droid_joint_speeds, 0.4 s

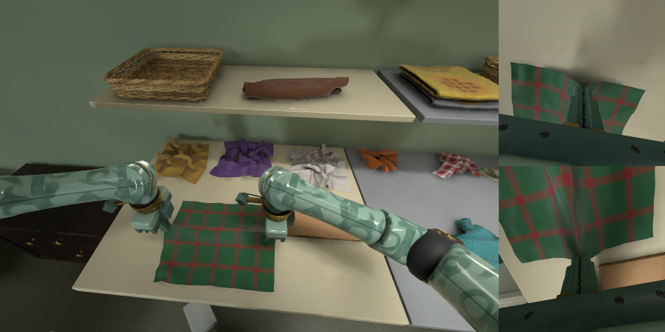R joints 54 16 -71 102 96 -127 28, 386 -30 886, 0 0 -100, 100 3 0, 2. L joints 70 62 -91 118 94 -89 -2, 376 276 885, 1 -1 -100, 100 3 1, 2. Torso joints 371. Base. Head 6 46. Camera 135 8 1409, 69 7 -72, 10 -99 0

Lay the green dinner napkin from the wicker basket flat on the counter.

[0.28, 0.02, -0.05, 0.13, 0.29, -0.13, 0.26, 0.97, 0.21, 0.07, 0.09, 0.12, 0.23, -0.20, 0.06, 0.98, 0.000, 0.000, 0.000, 0.000, 0.00, 0.00]
